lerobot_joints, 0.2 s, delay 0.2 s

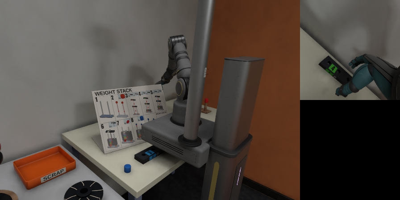R joints 30 39 -18 93 65 36 -87, 488 -297 139, 0 2 -100, 100 -7 0, 69, tips 13 -2 104, 18 80 106, 4 80 105. Torso joints 589. Base. Camera -385 758 515, 64 -71 -30, -73 -68 5
{"j1.pos": 29.6, "j2.pos": 38.5, "j3.pos": -17.8, "j4.pos": 93.0, "j5.pos": 64.8, "j6.pos": 36.4, "j7.pos": -86.5, "grip.pos": 86, "thumb_x.pos": 12.8, "thumb_y.pos": -1.7, "thumb_z.pos": 104.3, "index_x.pos": 17.9, "index_y.pos": 80.1, "index_z.pos": 105.6, "middle_x.pos": 3.8, "middle_y.pos": 80.2, "middle_z.pos": 105.5, "t1.pos": 589.2, "forward.pos": 0.0, "left.pos": 0.0, "turn_left.pos": 0.0}

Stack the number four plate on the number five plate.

{"j1.pos": 30.3, "j2.pos": 56.8, "j3.pos": -14.1, "j4.pos": 75.6, "j5.pos": 67.7, "j6.pos": 31.8, "j7.pos": -84.8, "grip.pos": 86, "thumb_x.pos": 12.6, "thumb_y.pos": -2.1, "thumb_z.pos": 104.2, "index_x.pos": 17.9, "index_y.pos": 80.8, "index_z.pos": 105.2, "middle_x.pos": 3.8, "middle_y.pos": 80.8, "middle_z.pos": 104.8, "t1.pos": 589.3, "forward.pos": 0.0, "left.pos": -0.1, "turn_left.pos": 0.0}
